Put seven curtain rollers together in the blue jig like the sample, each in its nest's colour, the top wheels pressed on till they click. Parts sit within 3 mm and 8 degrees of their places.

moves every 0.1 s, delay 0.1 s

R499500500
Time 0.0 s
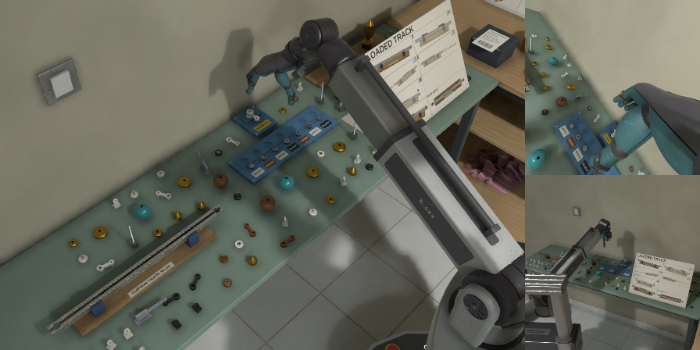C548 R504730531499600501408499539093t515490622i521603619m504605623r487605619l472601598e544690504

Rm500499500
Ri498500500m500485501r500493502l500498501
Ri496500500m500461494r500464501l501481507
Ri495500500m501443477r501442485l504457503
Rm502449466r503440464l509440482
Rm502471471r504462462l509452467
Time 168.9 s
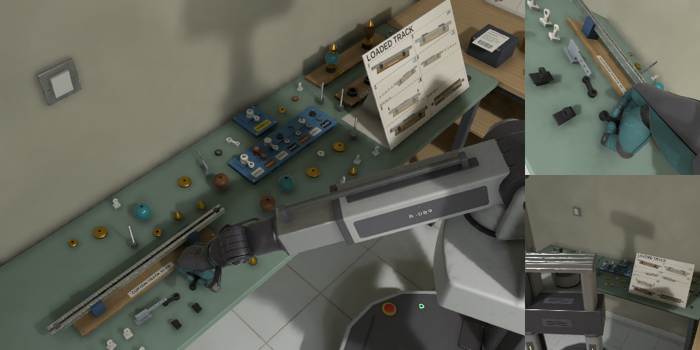C548 R458798437499600500408499540000t518535604i519558604m506536587r491531578l482532570e508740430

Rt500503500i500496499
Rt500504500i500496499
Rt500500499i500499500
Rt500501498i500499499m500499497r500499496l501500498
Rt501502498i501497498m500498496l501499497
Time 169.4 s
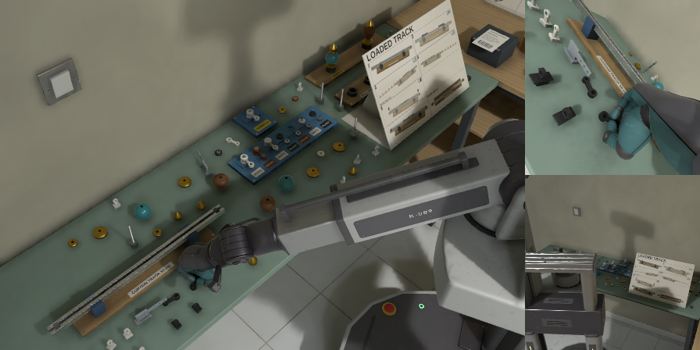C548 R458798437499600500408499540000t517537605i519555603m506536587r491531578l482532570e508740430

R500499501m500498496r501499496l501499496
R500496501m500498496r501499496l501499497
R500494501t500502499m500499496r500499496l501500497
R500492501r500499496
R499493501i500498499m500500497
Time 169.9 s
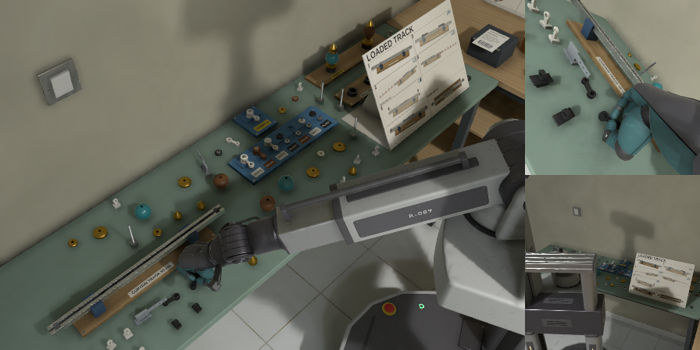C548 R458797437499600500408499540000t518538604i520554603m507534581r492530573l483531564e508738430

R499496502
Rr500500497
R500500501
hold
hold
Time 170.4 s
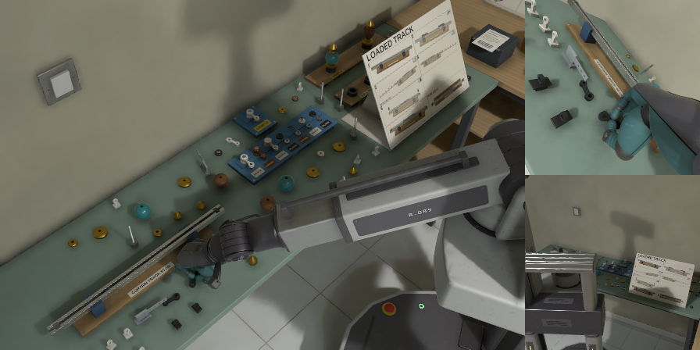C548 R458795437499600500408499540000t518538604i520554603m507534578r492530571l483531563e508737430

R500492502
R501484504
R505477510500497499500
R508473518500495500500
R512476528499493500500
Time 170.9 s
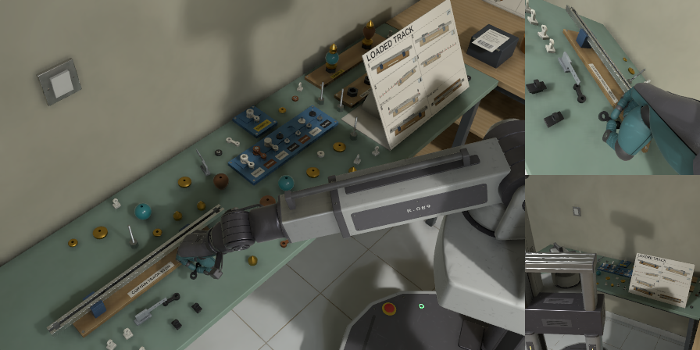C548 R459787440500600500407500537000t518538604i520554603m507534578r492530570l483531563e510731432

R515480535499491500500
R517486539500490500500
R518491540500489500500
R519494541500489500500
R519496542500489499500
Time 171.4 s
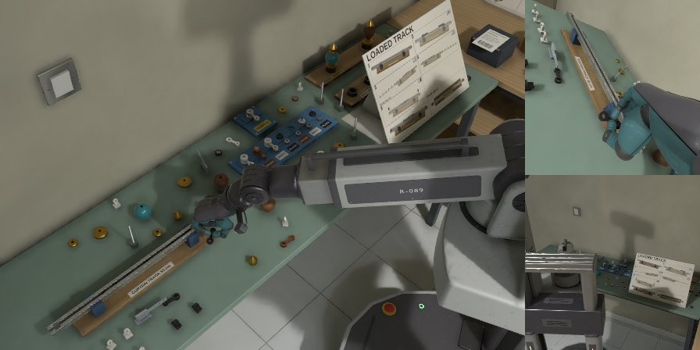C548 R468778459499600500402499520000t518538604i520554603m507534578r492530570l483531563e519723451

R519498542500489499500
R518499542500489500500
R518500542500489500500
R519500541500489500500
R519500541501489500500
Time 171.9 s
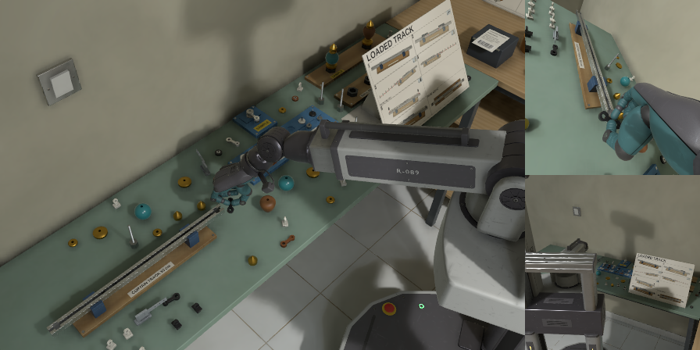C548 R479777482499600499400499499000t518538604i520554603m507534578r492530570l483531563e528722474

R518500541501489499500
R518501541500489499500
R518501541500489500500
R519500542500489500500
R519500542500489499500
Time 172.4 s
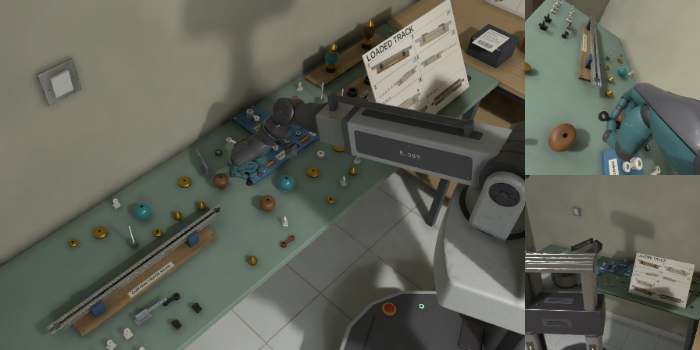C548 R490777505499600500402499478000t518538604i520554603m507534578r492530570l483531563e535722497

R518501542500490499500
R518501541500490499500
R518500541500489500500
R518500542500489500500
R518502541500489499500
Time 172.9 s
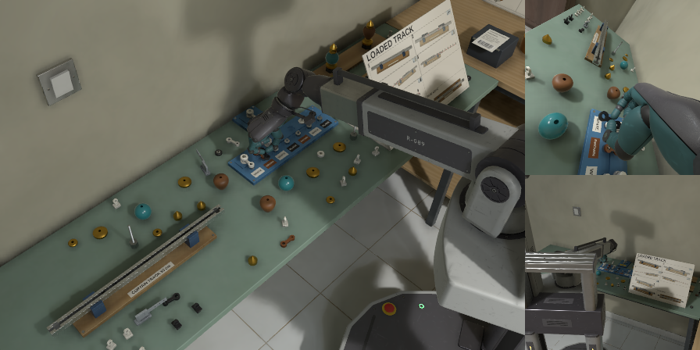C548 R500777527499600500409499459000t518538604i520554603m507534578r492530570l483531563e540722522

R519503541500489499500
R518505540500489499500
R517508539500490500500
R515513535500491500500
R512516528501493499500
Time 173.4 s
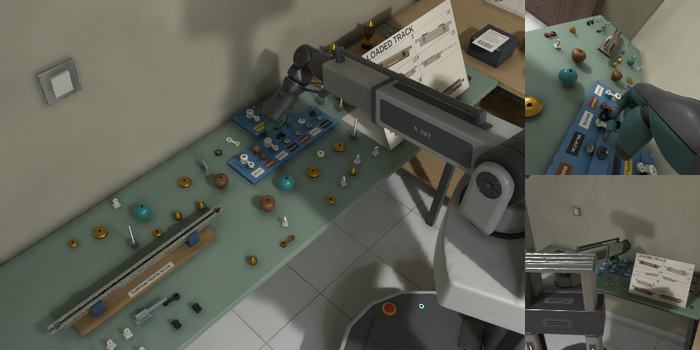C548 R511780550499600499419499441000t518538604i520554603m507534578r492530570l483531563e544725547

R507517517501495499500
R503515508
R501509502
hold
hold
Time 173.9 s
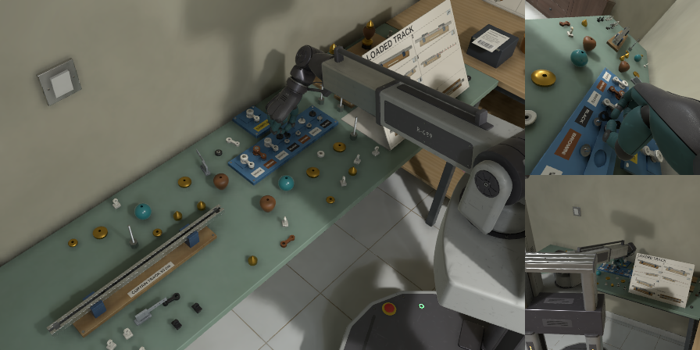C548 R514787556500600500423500436000t518538604i520554603m507534578r492530570l483531563e545732556

R499500500
hold
hold
hold
R499500499
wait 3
R499502502499498500500
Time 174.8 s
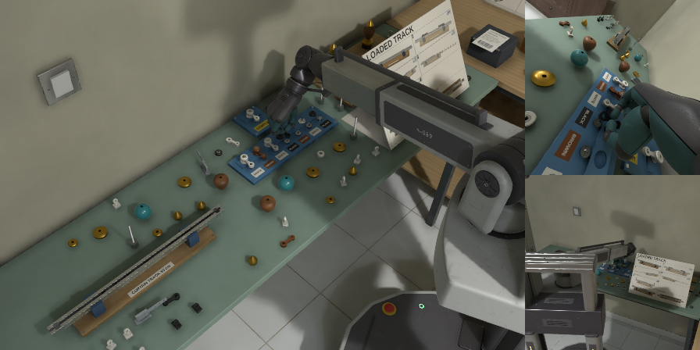C548 R514787556500600500423500436000t518538604i520554603m507534578r492530570l483531563e545732555

R500503504499496500500
R500503503
R499504501
R499504500
R499504500
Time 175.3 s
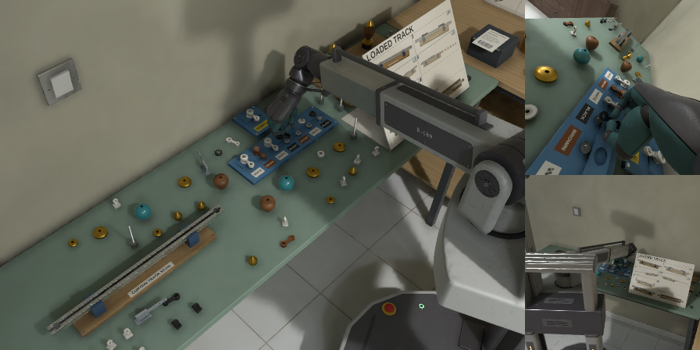C548 R514789557500600499425499434000t518538604i520554603m507534578r492530570l483531563e544733558

R499505500
R499506500
R499506500
R499506500
R500504500
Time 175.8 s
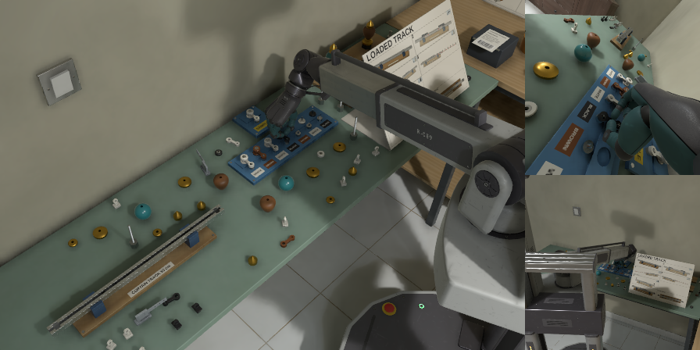C548 R513792557500600499425499434000t518538604i520554603m507534578r492530570l483531563e544736558

R500502500
hold
hold
Ri500499499r500500499
Rt500501500i500499500r500500499
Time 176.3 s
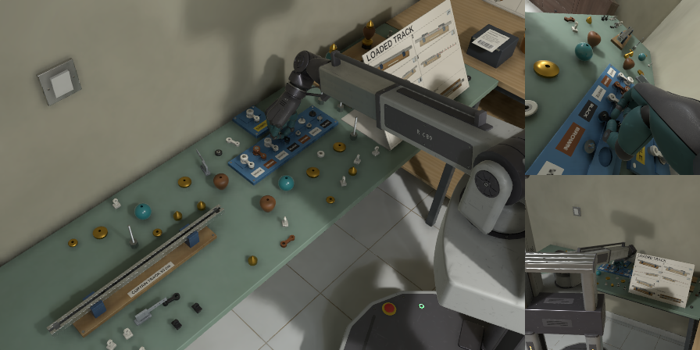C548 R513793557500600499425499434000t518538604i520555603m507534578r492530570l483531563e544737558

Rt500499500i500501500r500500499l500500499
Rr499500500l500500499
Rt500498500r499500500l500500501
Rt500496500i499505501m500501503r500501503l500500502
Rt500494501i499507501m500501505l500501504
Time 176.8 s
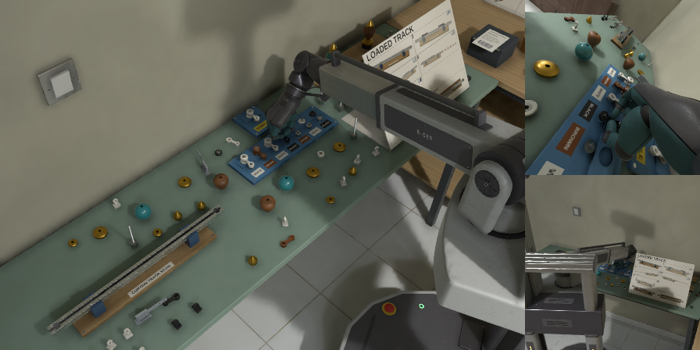C548 R513793557500600499425499434000t518537604i520556603m507534578r491530571l482531562e544737558

Rt500497500i499506501m500502507r500501503l500502504
Rm500501505r500501503l500501504
Rm500501503r500501503
R499499500m500501502
R499492500r500500502l500500502
R499484498
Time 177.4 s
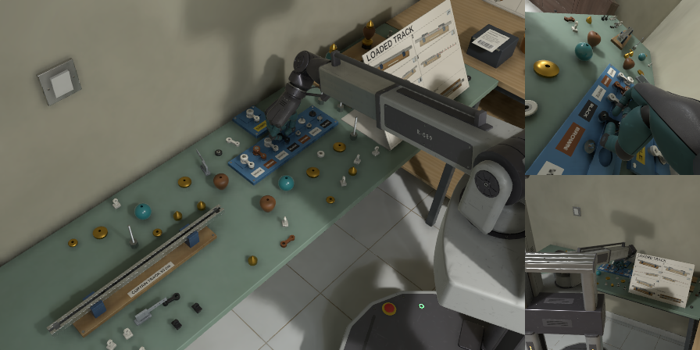C548 R513793557500600499425499434001t518533604i519562604m507536586r492531576l482532568e544737558

R496477491500503500500l500500503
R491472483500506500500i500501500
R485474471500510500500
R480480462500513500500t500499500
R478486457500514500500
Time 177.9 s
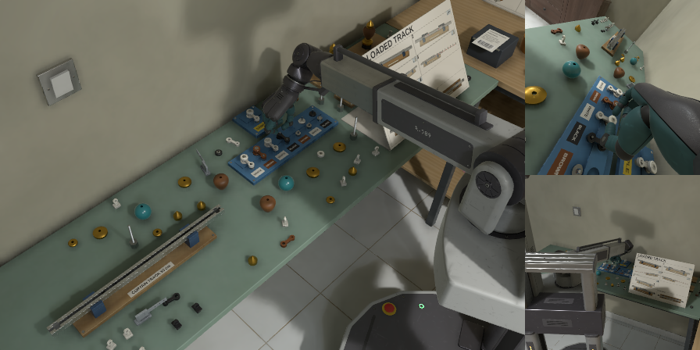C548 R509780549500600500419500441002t518533604i519563604m507536586r492531578l482532570e543726548

R477490454500515500500
R477494454500516500500
R476497454500516500500i500501500
R477499454500516500500
R477499454500516501500t499499500
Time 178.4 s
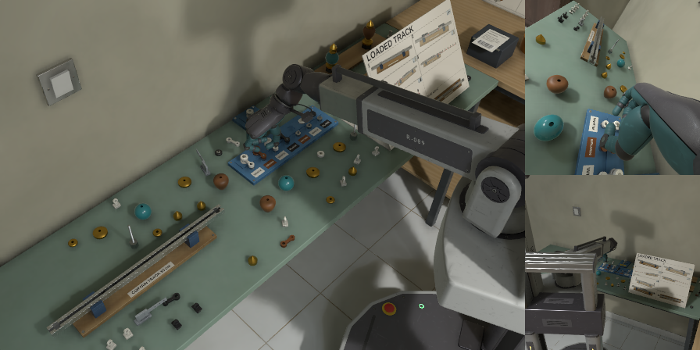C548 R498775526500600500407500464003t518532604i519563604m507536586r492531578l482532570e538720519

R477500454500516501500
R477500454500516500500t500499500
R477500454500516500500
R477500454500516501500i499501500
R476500454500516501500
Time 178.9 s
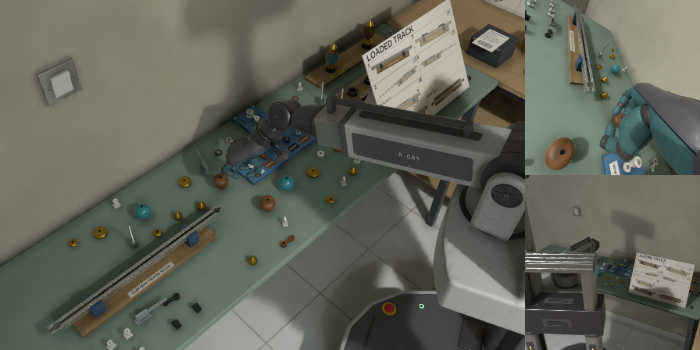C548 R484775498501600500400501497004t518531604i519564604m507536586r492531578l482532570e532720490

R477500455500515500500t500499500
R477500455500516500500
R476500454500516501500
R476500454500516501500
R477500455499516500500
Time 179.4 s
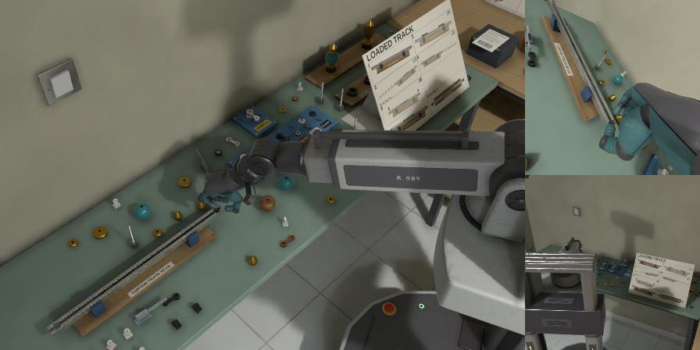C548 R471775472500600500404500527006t518530604i518565604m507536586r492531578l482532570e522720462

R477500455499516500500
R477501455500516500500
R477504455500516500500
R477507456500516501500
R478511457499516501500
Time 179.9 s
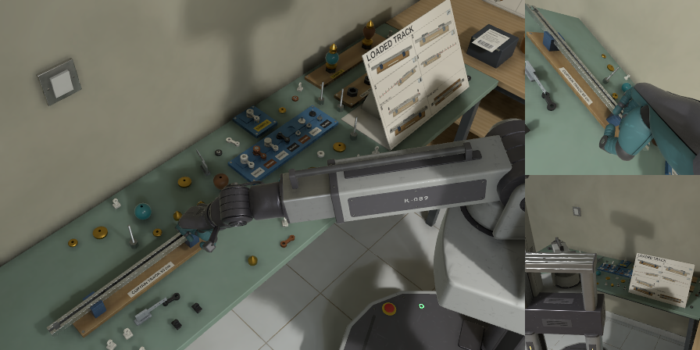C548 R458776446500600500416500554006t518530604i518565604m507536586r492531578l482532570e508721434

R479516460499514500500
R483521468500511500500
R489523479500508500500
R494522489499504500500
R498518497
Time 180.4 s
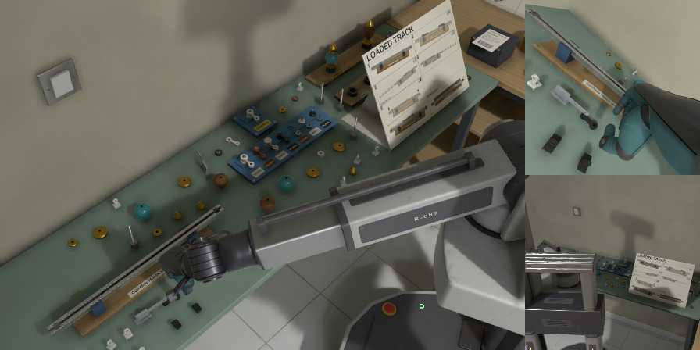C548 R449785426500600500431500573006t518530604i518565604m507536586r492531578l482532570e494729413

R500509500
hold
hold
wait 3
R500500502
hold
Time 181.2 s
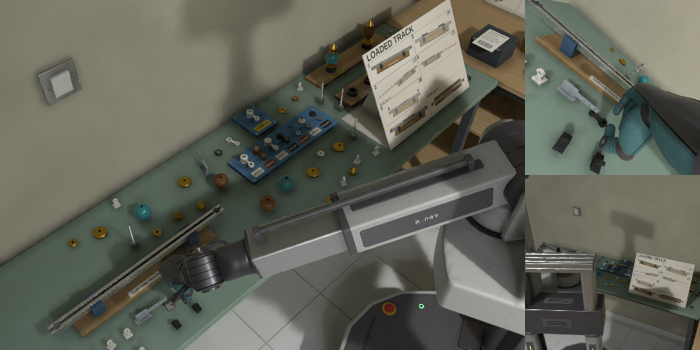C548 R448790425500600499432500573006t518530604i518565604m507536586r492531578l482532570e494733412

R500500502
hold
hold
R495502499500503500500
R491505497501505500500
R491511497501504500500
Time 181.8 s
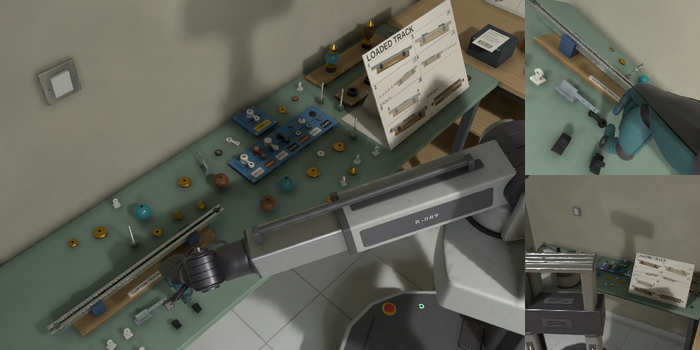C548 R447790425500600499433500575006t518530604i518565604m507536586r492531578l482532570e493734412

R493516498500503500500
R496515500
R499512501500501500500
R500507501
hold
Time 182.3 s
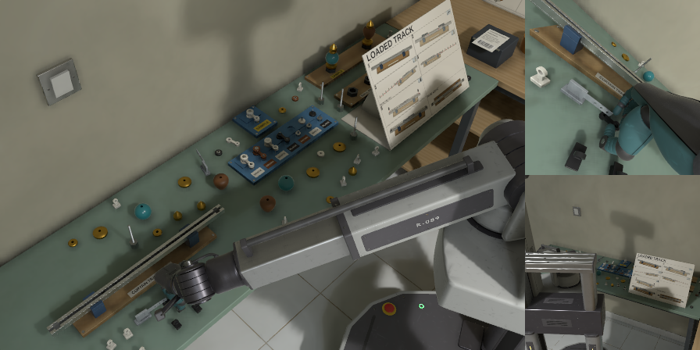C548 R444797424500600500437500578006t518530604i518565604m507536586r492531578l482532570e488740409

hold
Rt500503500i500497500
Rt500505500i501496500
Ri501496500
Rt500503500i501495499
Rt500502500i501495499
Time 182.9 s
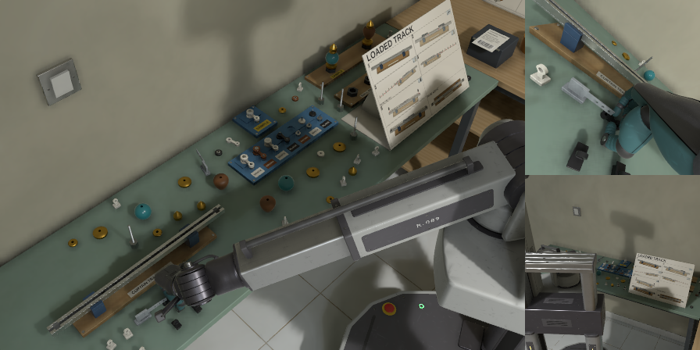C548 R444798424500600500437500578000t518534604i519561604m507536586r492531578l482532570e488741409

Rt500502500i500495499
Rt500502500i500496499
Rt500503500i501496499
Rt500503500
Rt500500499i500499499
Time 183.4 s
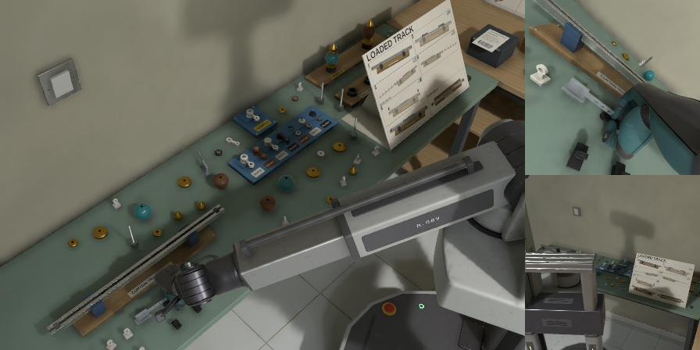C548 R444798424500600500437500578000t518537604i520555603m507536586r492531578l482532570e488741409

Rt500501498i500499499m500499496r500499496l501500497
Rt500503498i500497498m500498496l501499497
R500499501m500498496r500499496l501499496
R500496501i500497499m500498496r500499496l501500497
R500493501m500499496r500499496l501500497
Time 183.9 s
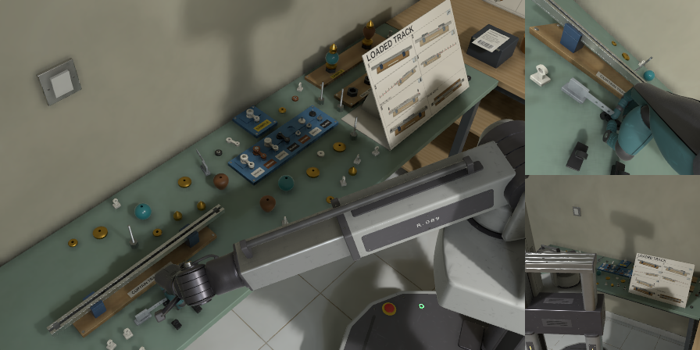C548 R445798424500600500437500578000t517538604i520554603m507535583r492530575l482531567e488741409

R500491501r500499496
R500493501
hold
hold
hold
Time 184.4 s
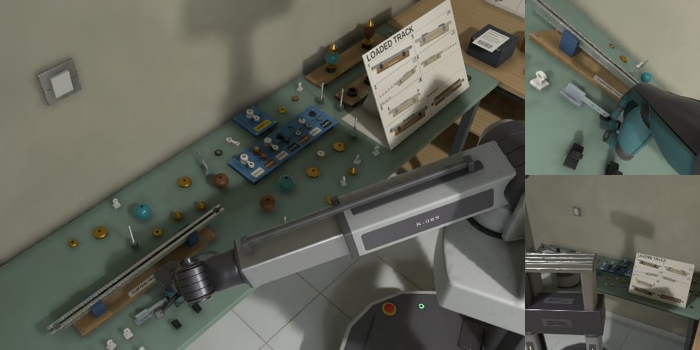C548 R445795424500600500437500578000t517538605i520554603m507534579r492529571l483531564e489738409

R500492502
R501483504
R505476510500503500500
R510473517500505500500
R516475526500507500500
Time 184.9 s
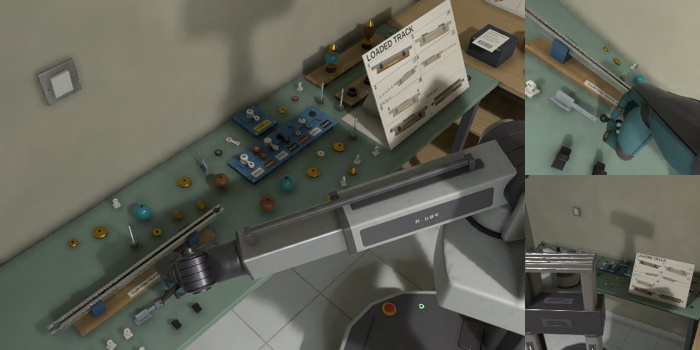C548 R446788426500600501439500579000t517538605i520554603m507534579r492529571l483531564e489732410

R520480534500509500500
R522486538500511500500t501503497i500499499m500500499
R522490538500511500500
R523493539500511499500
R523496539500511499500
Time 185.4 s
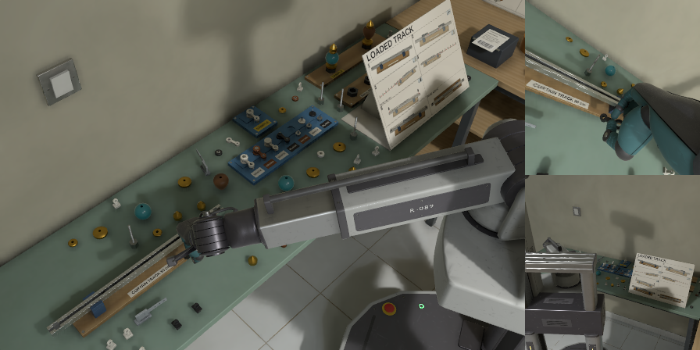C548 R458778445500600500455500589000t518538604i519555603m507534578r492529571l483531564e497723423

R524498540501511500500
R523499539501511500500
R523500539500512499500
R523500540500512499500
R524500540501511500500
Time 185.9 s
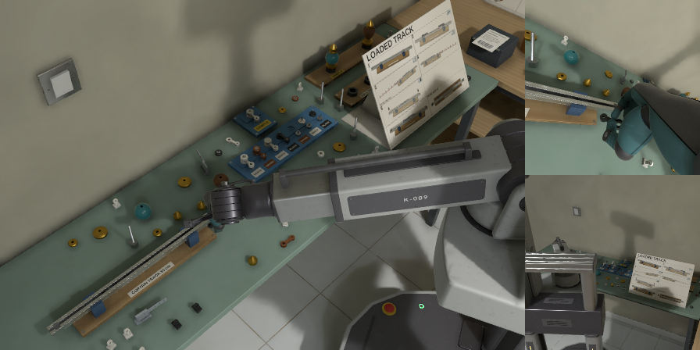C548 R471777467500600500476500597000t518538604i519555603m507534578r492529571l483531564e505722438

R524500540501511500500
R523500540500511500500
R523499539500511500500
R523499539501511499500
R523500538501511499500
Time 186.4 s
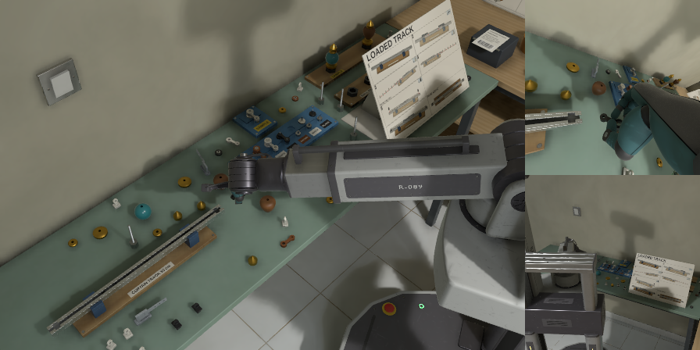C548 R484777489500600500497500600000t518538604i519555603m507534578r492529571l483531564e513721455

R523500539500511500500t500501499
R523500540500511500500
R523500539501511500500
R523500539501511499500
R523500539501511499500
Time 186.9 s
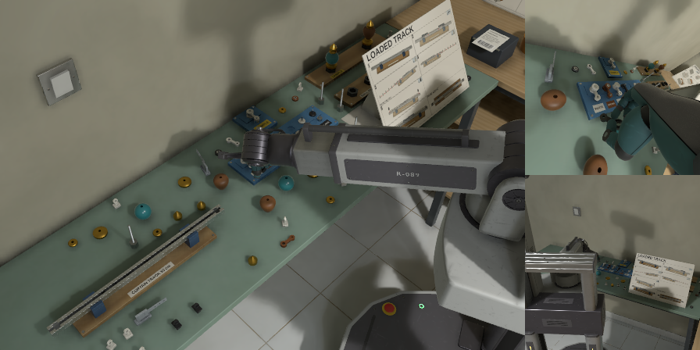C548 R498777510500600500518500598000t518538604i519555603m507534578r492529571l483531564e519721472

R523500539501511500500
R523500539500512500500
R523500539500512500500
R522500539501511499500
R523500539501511499500
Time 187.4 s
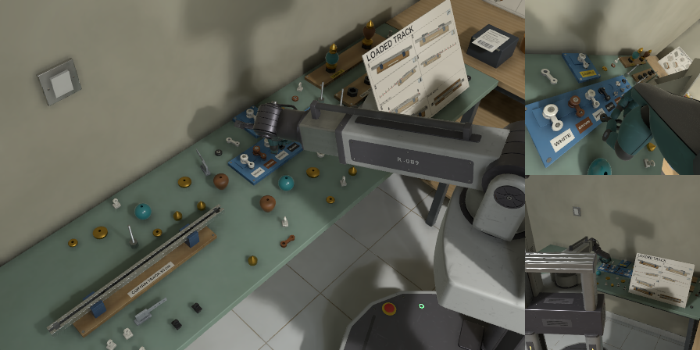C548 R511777531499600500539501592000t518538604i519555603m507534578r492529571l483531564e524721490

R523500539500511500500
R523500539500511500500
R522500539501511499500
R523501539501511499500
R523502538501511500500
